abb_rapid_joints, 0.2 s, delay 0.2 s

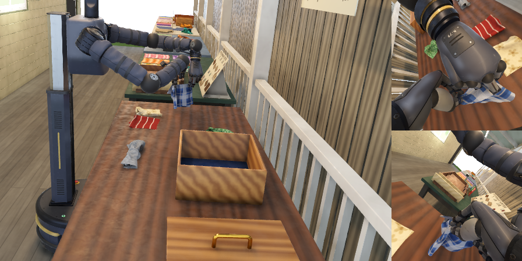R joints 58 15 -62 86 87 -60 -39, 496 116 160, 0 28 -96, -7 96 28, 0, tips 14 38 125, 23 51 126, 6 53 125, -10 43 56, -22 42 51. L joints 79 28 -79 72 93 -80 -43, 587 120 160, -5 30 -95, -6 95 31, 0, tips 15 -38 124, 25 -52 126, 6 -51 124, -10 -43 56, -22 -42 51. Torso joints 695. Base. Camera 325 -2143 686, 13 93 -33, 99 -11 8
T_ROB_R: MoveAbsJ [58.2,14.5,-62.1,86.2,87.5,-59.9,-39.1], vmax, fine, tool0;
T_ROB_R: g_MoveTo 0.0;
T_ROB_R: Set_thumb [14.3,38.2,125.1];
T_ROB_R: Set_index [23.1,51.1,125.6];
T_ROB_R: Set_middle [6.0,52.5,124.9];
T_ROB_R: Set_ring [-10.0,43.4,55.6];
T_ROB_R: Set_little [-22.0,41.8,50.6];
T_ROB_L: MoveAbsJ [79.4,27.6,-78.6,72.4,93.2,-80.2,-42.9], vmax, fine, tool0;
T_ROB_L: g_MoveTo 0.0;
T_ROB_L: Set_thumb [15.0,-38.4,124.2];
T_ROB_L: Set_index [24.9,-52.4,125.7];
T_ROB_L: Set_middle [5.9,-51.3,123.8];
T_ROB_L: Set_ring [-10.3,-43.0,56.0];
T_ROB_L: Set_little [-22.0,-41.6,50.9];
Set_torso [695.1];
Set_base [0.0,0.0,0.0];

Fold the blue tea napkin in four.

T_ROB_R: MoveAbsJ [53.5,10.5,-59.5,82.6,90.2,-54.0,-45.7], vmax, fine, tool0;
T_ROB_R: Set_thumb [16.7,59.6,117.0];
T_ROB_R: Set_index [21.0,42.0,121.9];
T_ROB_R: Set_middle [5.4,43.7,120.4];
T_ROB_R: Set_ring [-10.2,43.6,55.4];
T_ROB_R: Set_little [-21.4,41.3,51.0];
T_ROB_L: MoveAbsJ [82.5,28.7,-83.6,72.5,90.6,-84.3,-42.4], vmax, fine, tool0;
T_ROB_L: Set_thumb [16.8,-56.0,117.1];
T_ROB_L: Set_index [21.6,-42.3,121.6];
T_ROB_L: Set_middle [6.1,-47.0,120.9];
T_ROB_L: Set_ring [-10.7,-42.4,55.7];
T_ROB_L: Set_little [-21.6,-41.6,50.9];
Set_torso [693.9];
Set_base [-0.1,0.0,0.0];
